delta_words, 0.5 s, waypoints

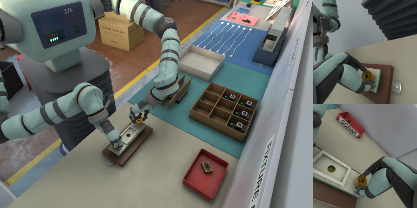R -127 587 373, 0 100 0, 67 0 -74, 15, tips 11 20 104, 12 58 105, 6 36 55. L -49 588 490, 0 100 0, 95 1 31, 14, tips 13 -22 104, 12 -60 105, 6 -37 56. Base. Camera 657, 2 71 71, 100 -3 0

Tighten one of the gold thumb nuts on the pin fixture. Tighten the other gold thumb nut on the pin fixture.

R down 1 ccw 15 open 6t501496500i500504500m499500507 L near 1 ccw 15 open 6t500505500i500498500m500500504 B500500500
